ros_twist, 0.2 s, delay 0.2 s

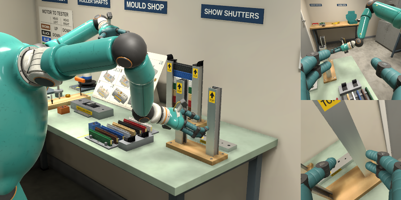R 429 -553 134, 85 -39 -34, -51 -77 -38, 51, tips 0 -34 145, 12 33 147, -12 33 147. L 477 -133 375, -47 -86 -21, -87 49 -5, 70, tips 0 44 146, 12 -43 147, -12 -43 147. Base. Camera -780 -1282 652, 75 59 -29, 62 -79 0

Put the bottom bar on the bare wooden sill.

right_twist: {linear: {x: 0.001, y: 0.059, z: 0.007}, angular: {x: 0.87, y: -0.03, z: -0.72}}
right_gripper: {position: 0.050}
right_thumb: {thumb_x: 0.000, thumb_y: 0.000, thumb_z: 0.000}
right_index: {index_x: 0.000, index_y: 0.000, index_z: 0.000}
right_middle: {middle_x: 0.000, middle_y: 0.000, middle_z: 0.000}
left_twist: {linear: {x: 0.000, y: 0.000, z: 0.000}, angular: {x: 0.00, y: 0.00, z: 0.00}}
left_gripper: {position: 0.070}
left_thumb: {thumb_x: 0.000, thumb_y: 0.000, thumb_z: 0.000}
left_index: {index_x: 0.000, index_y: 0.000, index_z: 0.000}
left_middle: {middle_x: 0.000, middle_y: 0.000, middle_z: 0.000}
cmd_vel: {linear: {x: 0.000, y: 0.000}, angular: {z: 0.00}}
